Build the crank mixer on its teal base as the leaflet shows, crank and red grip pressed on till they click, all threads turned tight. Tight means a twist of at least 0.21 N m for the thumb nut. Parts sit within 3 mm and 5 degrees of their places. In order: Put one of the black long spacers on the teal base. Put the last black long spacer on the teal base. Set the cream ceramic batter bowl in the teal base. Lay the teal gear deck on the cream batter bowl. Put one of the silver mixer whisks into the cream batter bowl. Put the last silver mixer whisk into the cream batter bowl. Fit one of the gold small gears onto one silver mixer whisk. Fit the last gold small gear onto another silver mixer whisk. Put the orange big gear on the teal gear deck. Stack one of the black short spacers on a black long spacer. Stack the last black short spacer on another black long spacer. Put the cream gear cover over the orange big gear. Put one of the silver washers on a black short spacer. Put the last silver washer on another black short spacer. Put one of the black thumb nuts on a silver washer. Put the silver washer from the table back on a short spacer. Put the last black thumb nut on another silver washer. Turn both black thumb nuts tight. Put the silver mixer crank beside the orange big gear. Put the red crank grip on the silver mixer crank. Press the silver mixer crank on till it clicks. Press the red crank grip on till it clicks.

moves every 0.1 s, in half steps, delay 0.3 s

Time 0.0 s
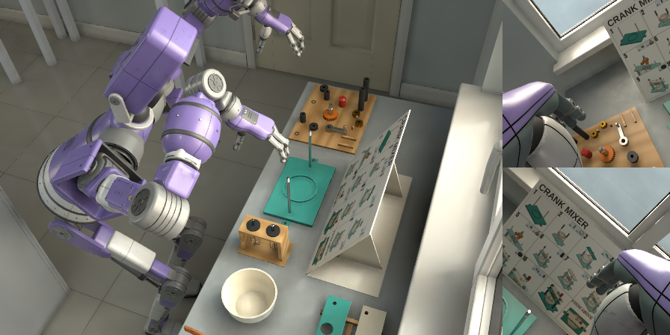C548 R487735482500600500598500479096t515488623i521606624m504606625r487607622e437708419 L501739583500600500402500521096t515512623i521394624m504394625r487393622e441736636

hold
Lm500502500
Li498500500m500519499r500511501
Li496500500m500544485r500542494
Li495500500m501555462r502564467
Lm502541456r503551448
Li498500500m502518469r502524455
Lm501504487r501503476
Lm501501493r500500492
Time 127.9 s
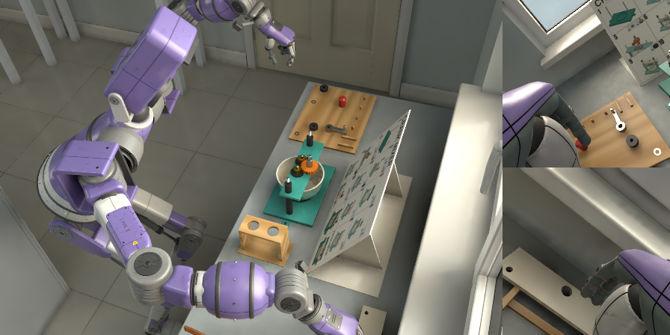C548 R528796388499600500594501467066t515506624i524588626m506587626r490540567e428741402 L502755595501600500405501530016t515475624i515431626m506457574r490460566e426740641

R516508498 L497498514
L499500502
hold
hold
R503512503
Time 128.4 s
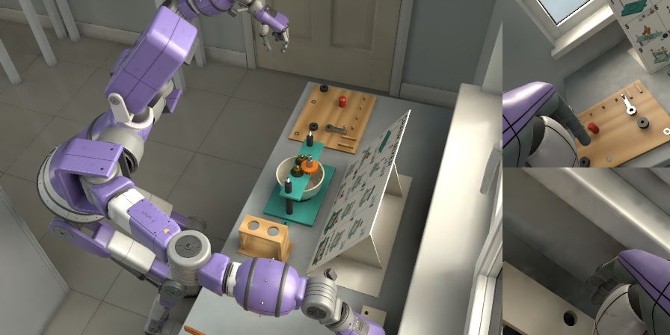C548 R540803387500600500593500464066t515506624i524588626m506587626r490540567e446748416 L499753606500600500404500529016t515475624i515431626m506457574r490460566e418742642

R505528509
R506536511
R504532506t500501500m500499500
R501524503t500505500i500497500m500495500
hold
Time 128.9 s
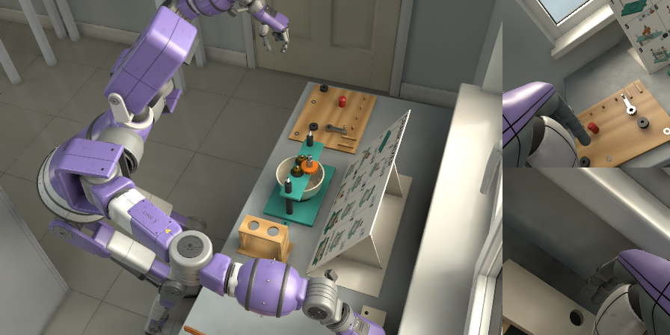C548 R541807388500600500593500464066t515506624i524588626m506587626r490540567e447749417 L499753606500600500404500529016t515475624i515431626m506457574r490460566e418742642

Rt500505500i500497500m500495500
Rt500504500i500496500m500495500
Rt500499500i500496500m500494500
Ri500496500m500500499
R500500500i500496500
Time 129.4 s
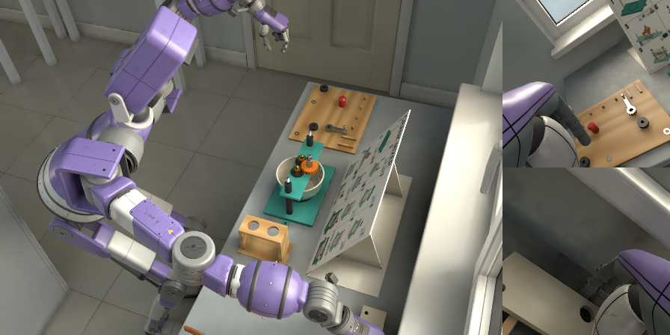C548 R541811388500600500593500464057t515511624i524584626m506582626r490540567e448752418 L499753606500600500404500529016t515475624i515431626m506457574r490460566e418742642

Ri500495500
Rt500505500i500498500m500497500r500500499
Rt501514499i499495499m500492499r500500497
Rt501523497i499491498m500489498
R500484500t501523497i499490499m500490498r500500497
R500460500500502500500t501524497i499488499m500488498r500500497
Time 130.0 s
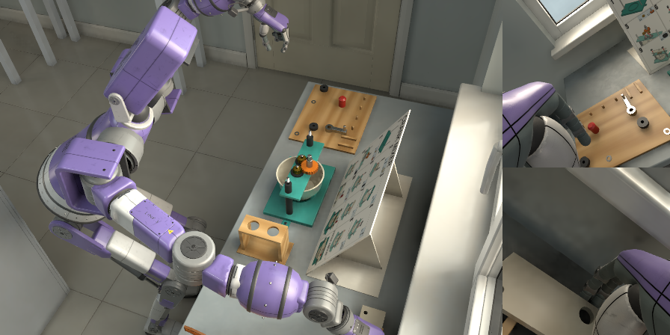C548 R541810388500600500593500464055t515510624i524580626m506580625r490540566e448752418 L499753606500600500404500529016t515475624i515431626m506457574r490460566e418742642

R492430503r500500497e482456475
R481408510500500500500i499488498m500488497r500500497e468440463
R463406515r500500497
R448412522
R436422525r500501497
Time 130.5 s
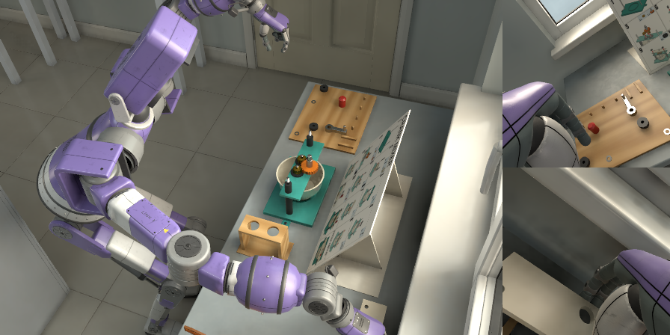C548 R540801389500600500593500463052t515512625i524579626m506579626r490540561e446747416 L499753606500600500404500529016t515475624i515431626m506457574r490460566e418742642

R430426530
R429426531
R431430530t502524496r500501499
R443440524
R456456519
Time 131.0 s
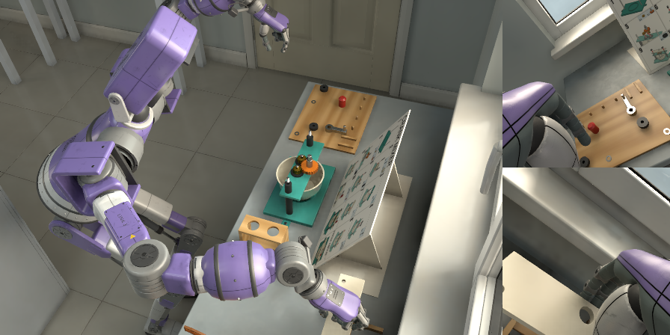C548 R525780395500600499593499463052t515511625i524579625m506579625r490541557e429735403 L499753606500600500404500529016t515475624i515431626m506457574r490460566e418742642

R476474512
hold
hold
hold
hold
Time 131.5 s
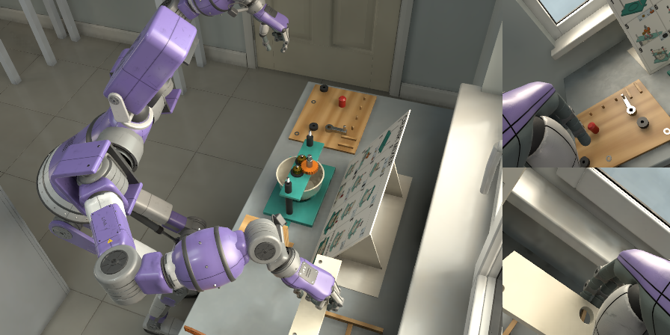C548 R513768400500600500593500463052t515511625i524579625m506579625r490542556e417732398 L499753606500600500404500529016t515475624i515431626m506457574r490460566e418742642

B499502499
B498506496
B497513492
B495519489
B493524486
B492528483
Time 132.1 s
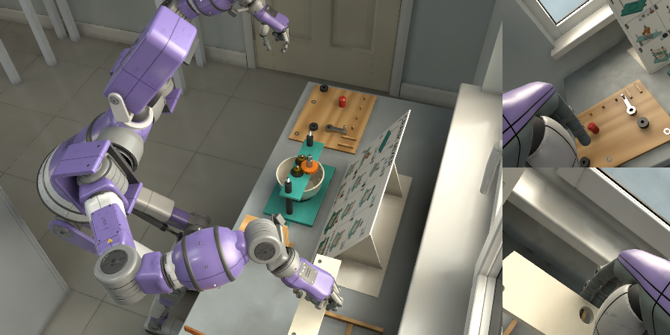C548 R513768400500600500593500463052t515511625i524579625m506579625r490542556e416732399 L499753606500600500404500529016t515475624i515431626m506457574r490460566e419742643

B491533480
R499498502 B491535479
B491536479
B490537478
B490537478
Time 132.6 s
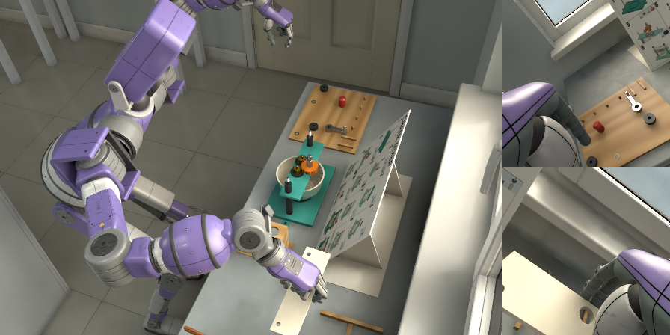C548 R506768405500600500591500458052t515511625i524579625m506579625r490542556e409732410 L502753612500600500406500534016t515475624i515431626m506457574r490460566e425742654

B491534479
B492532481
B492528483
B493523486
B495519489
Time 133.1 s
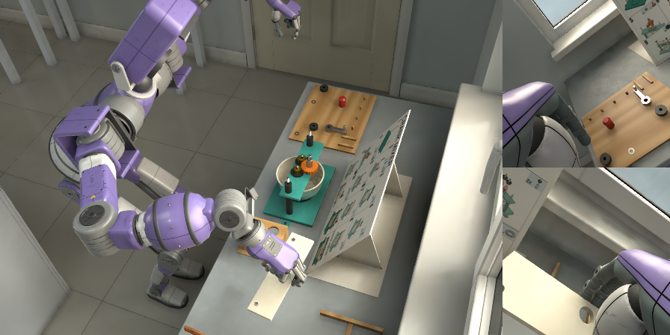C548 R495768417500600500587500451052t515511625i524579625m506579625r490542556e399732428 L509753623500600500409500542016t515475624i515431626m506457574r490460566e434742670

B497514492
B498507495
hold
hold
hold
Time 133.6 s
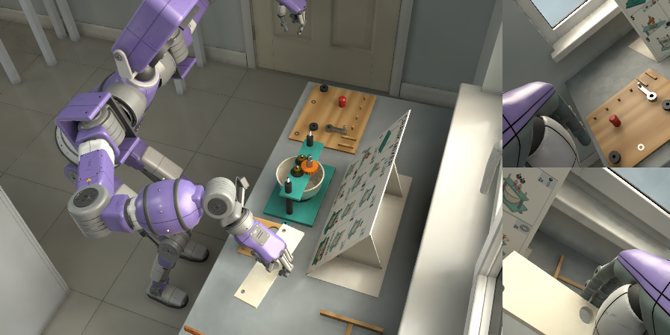C548 R490768423500600500585500447052t515511625i524579625m506579625r490542556e394732439 L513753628500600500411500546016t515475624i515431626m506457574r490460566e441742679

hold
hold
hold
hold
R509498525500498500500
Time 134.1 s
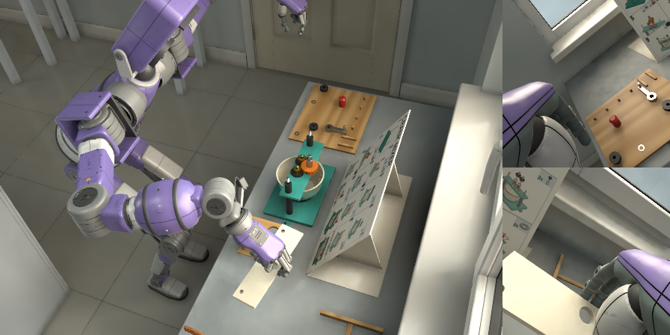C548 R489768423500600500584500446052t515511625i524579625m506579625r490542556e394732439 L514753628500600500411500546016t515475624i515431626m506457574r490460566e441742679

R517496554500496500500
R528492585500494500500
R532492602500494500500
R536492612500494500500e542484513
R536492612500494500500e549476518
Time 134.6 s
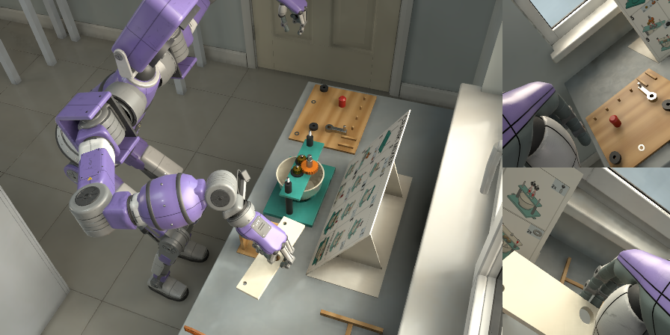C548 R491768430500600500585500448052t515511625i524579625m506579625r490542556e395731440 L514753628500600500411500546016t515475624i515431626m506457574r490460566e441742679

R536490612500492500500e552476521
R534492611502492501500e557484523
R535492609502492501500e561482529
R535492609500492500500
R535492609500492500500
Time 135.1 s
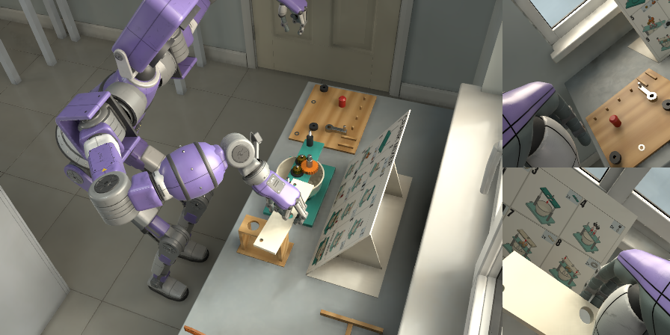C548 R500766459500600500588500453052t515511625i524579625m506579625r490542556e406727444 L514753628500600500411500546016t515475624i515431626m506457574r490460566e441742679

R535492609500494500500
R535492609500494500500e568482551
R533498604500492500500e560480553
R522514572t503524496i500490499m499488497r500501499
R512530539 L500500496t500498500i500504500
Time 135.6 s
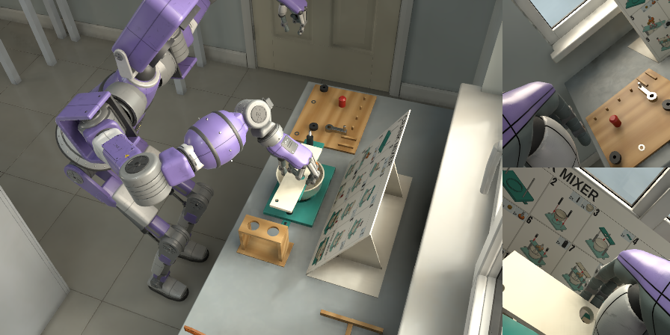C548 R509764488500600500591500459052t515511625i524579625m506579625r490542556e423723453 L514753628500600500411500546016t515475624i515431626m506457574r490460566e441742679

R504524512 L504504474500502500500t500492500i500509500
R501510503 L510508448t500489500i500512500
L519512421500504500500t500490500i500507499
Rt500523496 L523514401500506500500t500496500i500505499
L523518391500506500500t500501500i500502500
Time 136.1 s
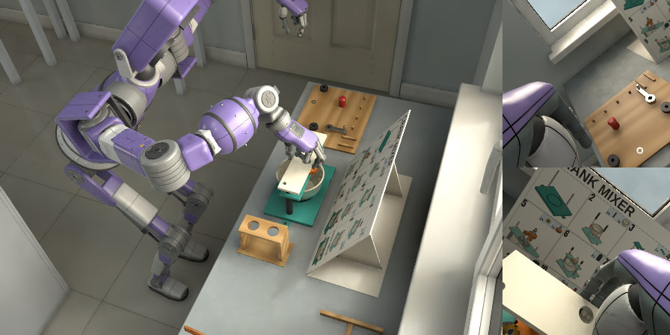C548 R514768501500600500592500461052t517512625i524579626m506579625r490543555e433722461 L514754625500600500412500547009t515471624i515436626m506457574r490460566e443741679

L521518390497506497500t501498499i501506499m500500499r500500499
L517518390494506493500t500499500i500501500m500499500r500500501
L511518390492506488500t500496499i500503499m500500499r500499500
L502516390488506482500t500492498i501506498m500500498r500500498
L495516392486506477500t500500501i500498501m500500501r499500500e539502468
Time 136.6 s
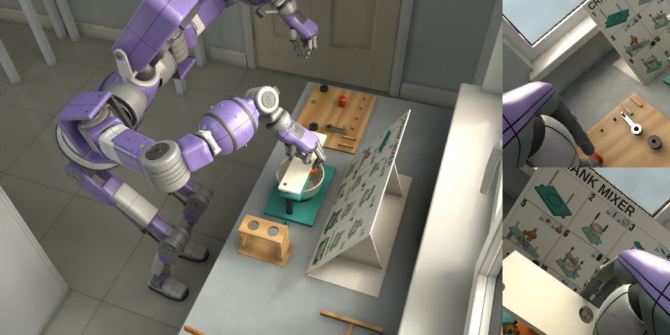C548 R514768501500600500592500461052t516512625i524579626m506579625r490543555e433723461 L520758599501600499414501551000t515464624i516446625m506457574r490460565e460739671

L489516396481504473500t500502501m500500501r500500501e531502472
L484518403478504469500i499496501
L479518409476504469500
L476516421478504469500
L475514425476504469500
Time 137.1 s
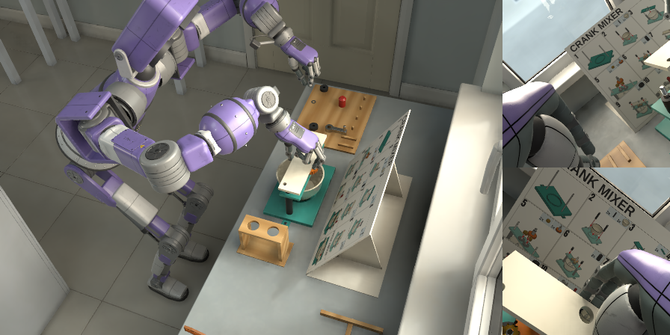C548 R514769501500600500592500461052t516512625i524579626m506579625r490543555e433723461 L520762570519597487419523554000t515462624i516444626m506456574r490460566e472740661

L476514427477504467500
L477514430477504467500
Rt499523496 L475516429477504467500
L476520432478504469500e527556444
L478526437480504470500e520558446
